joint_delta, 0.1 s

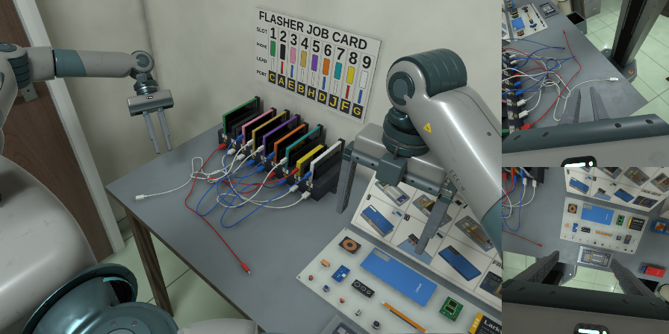R joints 91 57 -61 118 -75 116 -115, 490 -324 287, 0 0 -100, 0 -100 0, 128. L joints 93 61 -107 84 136 -82 -103, 546 345 100, -31 -60 -74, -89 46 0, 24. Torso joints 656. Base. Camera 39 -425 756, 59 50 -64, 64 -77 -1

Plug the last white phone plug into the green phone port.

R498501500501499499500500 L492461502476482428414500 T502 B500500500
